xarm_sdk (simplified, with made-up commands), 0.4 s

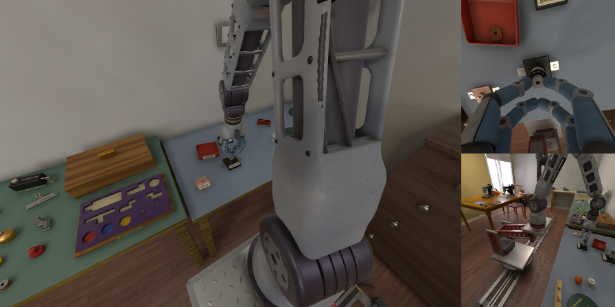R 708 -99 91, 0 0 -100, -19 -98 0, 14, tips 18 -15 146, 18 15 146, -18 5 143, -18 -7 143. Base. Head -31 45. Camera 306 149 549, 61 -36 -71, -51 -86 0
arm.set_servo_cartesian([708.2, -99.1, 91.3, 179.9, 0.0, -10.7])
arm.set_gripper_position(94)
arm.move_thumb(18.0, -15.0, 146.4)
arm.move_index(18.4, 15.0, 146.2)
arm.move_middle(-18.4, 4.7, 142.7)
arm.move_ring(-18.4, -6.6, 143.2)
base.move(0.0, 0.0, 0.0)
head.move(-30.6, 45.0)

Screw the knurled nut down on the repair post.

arm.set_servo_cartesian([717.8, -86.8, 91.3, 179.9, 0.0, -64.2])
arm.set_gripper_position(0)
arm.move_thumb(18.2, -0.4, 140.5)
arm.move_index(18.4, -4.9, 138.0)
arm.move_middle(-18.4, -4.9, 137.6)
arm.move_ring(-18.4, 3.5, 138.0)
base.move(0.1, 0.0, 0.0)
head.move(-30.7, 44.9)
